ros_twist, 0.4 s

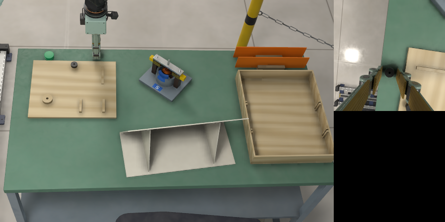R 901 254 28, 0 0 -100, -47 -88 0, 44. Base. Camera 249 -1007 1740, 37 42 -83, 84 -53 10

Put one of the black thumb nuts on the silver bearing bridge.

twist: {linear: {x: 0.000, y: 0.000, z: 0.000}, angular: {x: 0.00, y: 0.00, z: 0.00}}
gripper: {position: 0.015}
cmd_vel: {linear: {x: 0.000, y: 0.000}, angular: {z: 0.000}}
